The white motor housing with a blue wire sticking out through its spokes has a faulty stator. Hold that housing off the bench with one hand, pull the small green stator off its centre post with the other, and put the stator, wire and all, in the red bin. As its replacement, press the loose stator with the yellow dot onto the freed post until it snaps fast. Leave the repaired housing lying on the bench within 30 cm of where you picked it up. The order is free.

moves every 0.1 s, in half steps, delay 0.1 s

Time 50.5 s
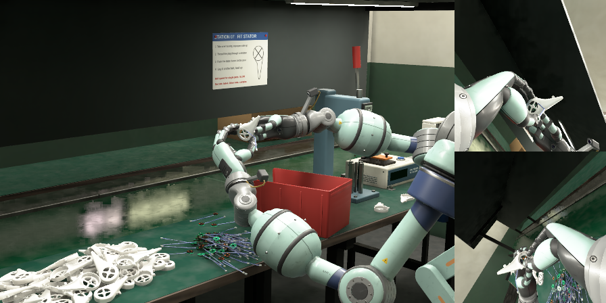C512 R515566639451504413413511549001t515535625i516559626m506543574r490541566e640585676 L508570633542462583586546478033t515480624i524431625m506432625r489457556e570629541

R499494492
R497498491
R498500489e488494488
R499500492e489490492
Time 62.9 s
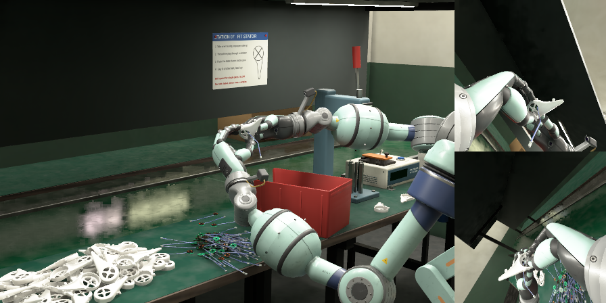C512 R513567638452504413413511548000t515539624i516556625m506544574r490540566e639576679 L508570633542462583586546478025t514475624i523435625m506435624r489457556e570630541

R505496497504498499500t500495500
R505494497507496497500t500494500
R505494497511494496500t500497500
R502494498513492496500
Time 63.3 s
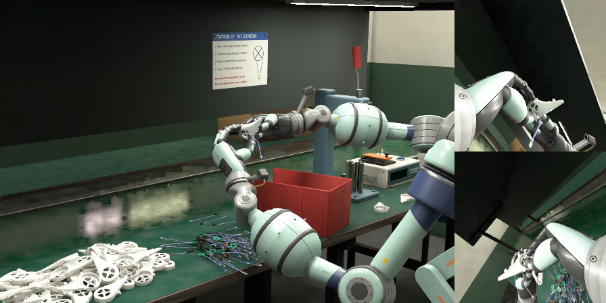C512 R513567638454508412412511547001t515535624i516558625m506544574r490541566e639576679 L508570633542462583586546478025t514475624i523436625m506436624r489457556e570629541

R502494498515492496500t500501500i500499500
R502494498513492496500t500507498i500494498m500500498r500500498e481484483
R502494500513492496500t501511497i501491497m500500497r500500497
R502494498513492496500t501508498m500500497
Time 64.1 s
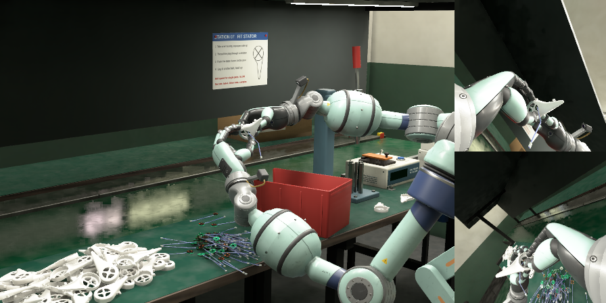C512 R512566639465524410408507538001t515535624i516558625m507544574r490541566e635568676 L508570633542462583586546478025t514475624i523436625m506436624r489457556e570630541

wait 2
R505494495e490496488
Re492496488
R505496495
R505500493e490500488
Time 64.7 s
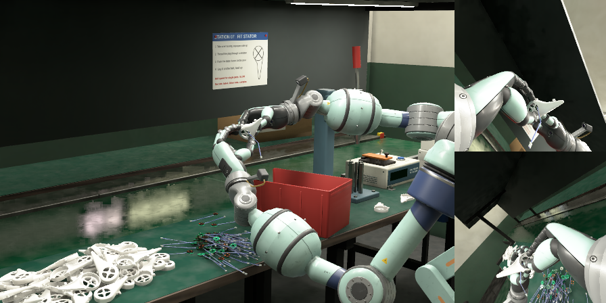C512 R512566638464524410408507538001t515535624i516558625m507544574r490541566e635567677 L508570633542462583586546478025t514475624i523436625m506436624r489457556e570629541

hold
hold
hold
hold
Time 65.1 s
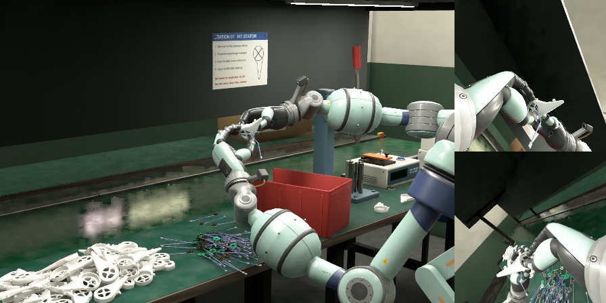C512 R512566638464524410408507538001t515535624i516558625m507544574r490541566e635566677 L508570633541462583586546478025t514475624i523436625m506436624r489457556e570630541

R503498494
R503500494
Ri499502501
hold
Ri499503501
hold
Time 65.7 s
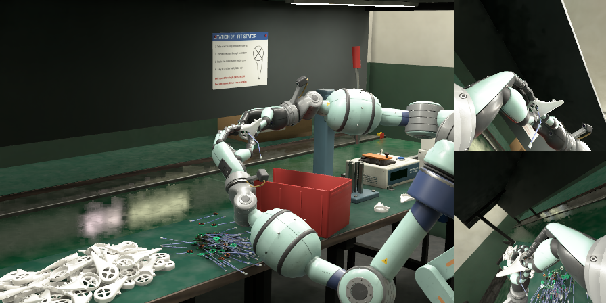C512 R512566638465524410408507538000t515535624i516557625m507544574r490541566e635566677 L508570633541462583586546478025t514475624i523436625m506436624r489457556e570630541

Re488502486
R505498493i499504501
hold
R505498493
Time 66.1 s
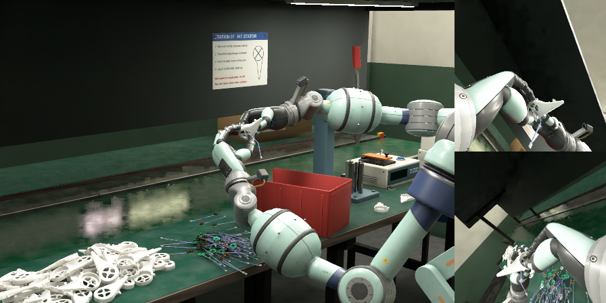C512 R512567638464524410408507538000t515536624i516558626m507544574r490541566e635565678 L508570633541462583586546478025t514475624i523436625m506436624r489457556e570629541

R505498493
Rt500498501i499504501
hold
Rt500500501i500499500
Rt500504500i501495500
Rt500505500i501494500
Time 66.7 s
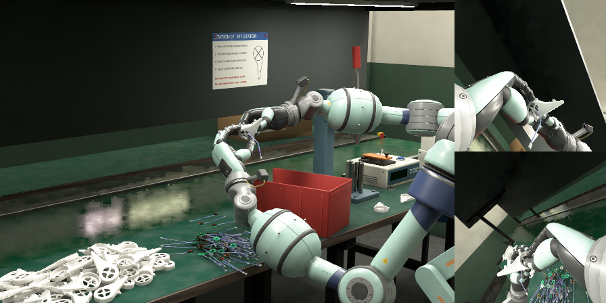C512 R512567637464524410408507538000t515536625i516558626m507544574r490541566e635565678 L508570633541462583586546478025t514475624i523436625m506436624r489457556e570629541

Rt500506500i501494500 L502496498
Rt500507498i501493498r500500499
Rt500514495i502485495m500500498r500500497
Rt501521491i503480491m500500497
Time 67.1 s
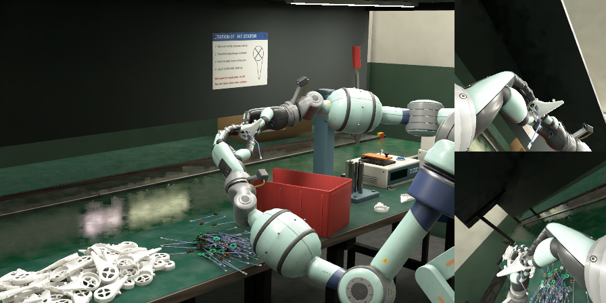C512 R512567637464524410408507538000t516540625i517552626m507544574r490541566e635565678 L508570633542462583586546478025t514475624i523436625m506436624r489457556e570629541

Rt502523491i504479491m500500497r500500497
Rm500500497r500500497
Rm500500497
Rm500500497r500500497
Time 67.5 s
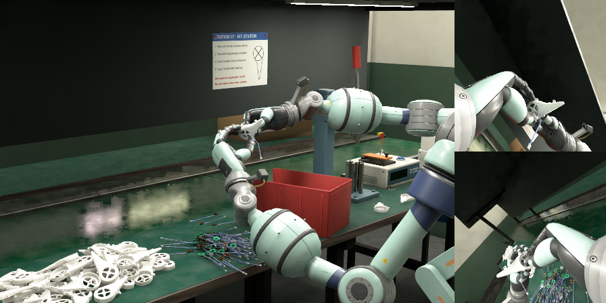C512 R512567637464524410408507538000t516540625i517552626m507544571r490541562e635565678 L508570633542462583586546478025t513476624i523436625m506436624r489457556e570629541

Rm500500497r500501497
hold
Rt502522491m500500498r500500498
R505498495t501516494i503485494m500500501r500499501
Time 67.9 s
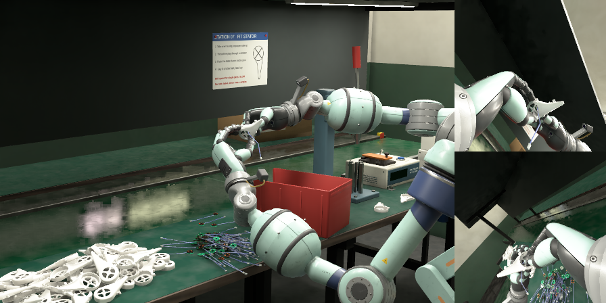C512 R512567637464524410408507538000t515540625i517551626m507544567r490541559e635565678 L508570633542462583586546478025t514476624i523436625m506436624r489457556e570629541

R505496497t500505497i500497498m500499505r500499505
Rt499497499i498507500m500499507r500499506
Rt498496500i497506500m500500506r500500506
Rt499496500i498506500
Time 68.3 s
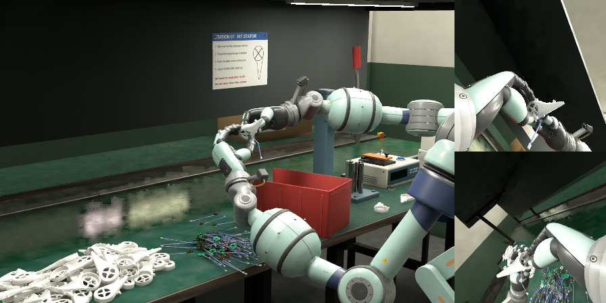C512 R512566638465524410408507538000t515540624i517553626m507543571r490540563e635565678 L508570633542462583586546478025t514475624i523436625m506436624r489457556e570629541

Rt499496500
Rt500496500 L502498498
hold
R505498495t500497501e492500488
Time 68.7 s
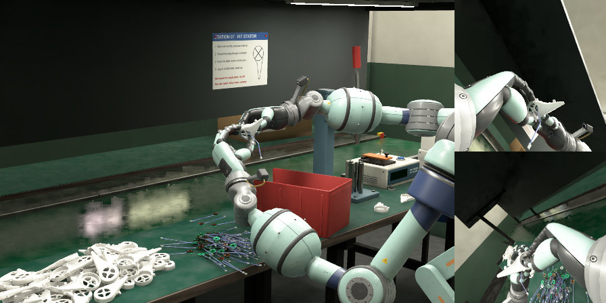C512 R512566638465524410408507538000t515536624i516558625m507544574r490540566e635565678 L508570633542462583586546478025t514475624i523436625m506436624r489457556e570629541

R505500493t500499500i500499500
R504500490t500508498i501492497m500500498r500500499
Rt502516495i503485494m500500497r500500497
Rt501518494i503483493m500500497
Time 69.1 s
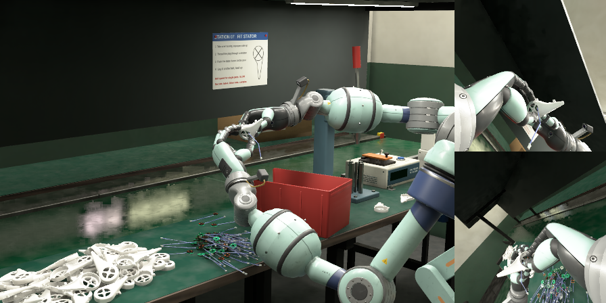C512 R512567637464524410408507538000t516538623i516554624m507544573r490540565e635563678 L508570633542462583586546478025t514476624i523436625m506436624r489457556e570630541

Rt501515494m500500497r500500497
Rt501514494i502486494m500500497r500500497
Rt501512495i502487495m500500497
R505496495t501514494i503486494m500500497r500500497
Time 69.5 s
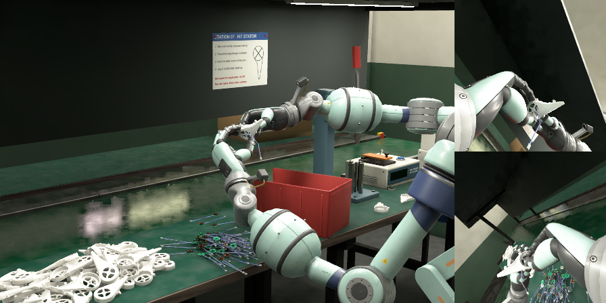C512 R512567637464524410408507538000t516539623i516554624m507544569r490541561e635563678 L508570633542462583586546478025t514476624i523436625m506436624r489457556e570630541

R505496497m500500497r500501497
Rm500500497
R507494497m500500497r500501497
Rm500500497r500501498
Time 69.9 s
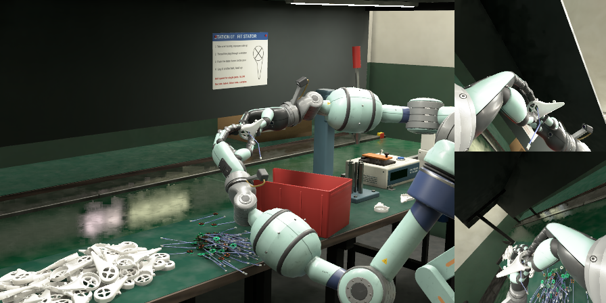C512 R512567637465524410408508538000t517539623i518554625m507544566r490541558e635563678 L508570633541462583586546478025t513475624i523436625m506436624r489457556e570630541

R505494497m500501498
hold
hold
Lt503481495i499506498m500507498
Lt502491498i500499500m500499500r501502504
